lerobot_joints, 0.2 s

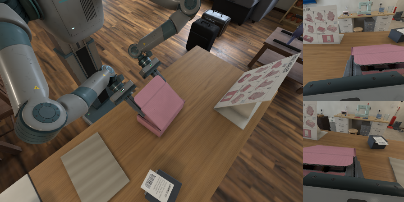R joints 77 25 -125 130 0 -101 125, 570 -111 115, 87 -1 -50, -4 -100 -5, 2. L joints 80 22 -128 130 2 -100 129, 571 101 114, 87 -1 -50, 2 -100 5, 2. Torso joints 777. Base. Camera 785 -344 740, -31 43 -85, 79 61 2
{"right_j1.pos": 76.8, "right_j2.pos": 25.1, "right_j3.pos": -125.0, "right_j4.pos": 130.2, "right_j5.pos": 0.2, "right_j6.pos": -100.8, "right_j7.pos": 125.1, "right_grip.pos": 1, "left_j1.pos": 79.5, "left_j2.pos": 22.3, "left_j3.pos": -128.2, "left_j4.pos": 129.7, "left_j5.pos": 2.0, "left_j6.pos": -100.1, "left_j7.pos": 128.5, "left_grip.pos": 1, "t1.pos": 777.5, "forward.pos": 0.0, "left.pos": 0.0, "turn_left.pos": 0.0}

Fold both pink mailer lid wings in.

{"right_j1.pos": 70.9, "right_j2.pos": 24.7, "right_j3.pos": -126.0, "right_j4.pos": 127.6, "right_j5.pos": -10.7, "right_j6.pos": -105.0, "right_j7.pos": 121.3, "right_grip.pos": 1, "left_j1.pos": 73.4, "left_j2.pos": 22.0, "left_j3.pos": -129.3, "left_j4.pos": 127.1, "left_j5.pos": -9.1, "left_j6.pos": -105.1, "left_j7.pos": 125.0, "left_grip.pos": 0, "t1.pos": 777.5, "forward.pos": -0.2, "left.pos": 0.0, "turn_left.pos": 0.0}
